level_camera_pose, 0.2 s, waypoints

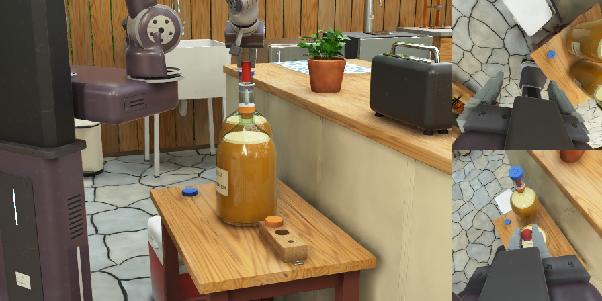R 51 181 1556, 6 75 66, 100 1 -9, 24. L -254 226 1841, 0 100 0, 85 0 -53, 94. Base. Camera 615, 0 26 97, 100 1 0
R513545639506575566600501491024 L436557710500600500585500447094 B500500500

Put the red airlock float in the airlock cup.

R513550639506575566600500490018
